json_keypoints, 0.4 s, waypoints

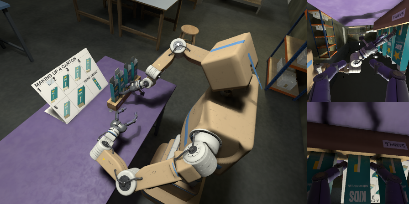R 591 -109 86, 76 7 -64, -9 100 -1, 48, tips 0 -31 146, 0 33 147. L 431 72 153, -2 -100 0, 100 -2 0, 54, tips 0 36 146, 0 -35 147. Base. Camera 133 579 961, 20 -61 -77, -90 -43 10
{"right": {"points": [498.9, -117.4, 162.4, 593.9, -143.0, 85.7, 587.4, -75.1, 85.4], "thumb": [0.0, -31.5, 145.9], "index": [0.0, 33.3, 146.7]}, "left": {"points": [433.4, 191.5, 152.8, 468.4, 70.9, 153.0, 394.1, 72.2, 152.9], "thumb": [0.0, 35.6, 146.0], "index": [0.0, -35.3, 146.7]}, "base": [0.0, 0.0, 0.000]}

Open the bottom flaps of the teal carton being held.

{"right": {"points": [499.1, -117.4, 167.6, 593.4, -135.1, 90.9, 588.4, -82.9, 90.6], "thumb": [0.0, -22.4, 143.9], "index": [0.0, 18.2, 142.9]}, "left": {"points": [433.4, 191.6, 152.8, 468.6, 71.0, 153.0, 394.0, 72.3, 153.0], "thumb": [0.0, 35.8, 146.0], "index": [0.0, -35.7, 146.7]}}
